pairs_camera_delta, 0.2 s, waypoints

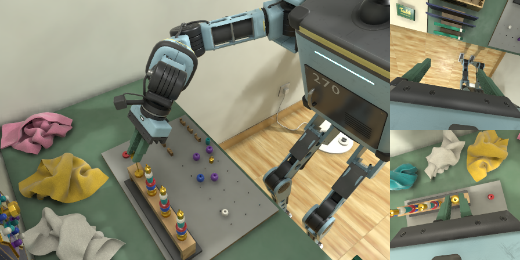R -150 59 750, -43 81 41, -57 -59 57, 19. L 390 93 456, 0 70 72, -57 -59 57, 110. Base. Camera 743, 0 -70 -72

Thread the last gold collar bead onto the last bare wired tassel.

R: position x=-1 y=+37 z=+39 rotation rx=+0.0 ry=+0.1 rz=+0.1 grip=-8 | L: position x=+0 y=-1 z=+0 rotation rx=+0.0 ry=+0.0 rz=+0.0 | base forward=+0 left=-1 turn_left=+0.0
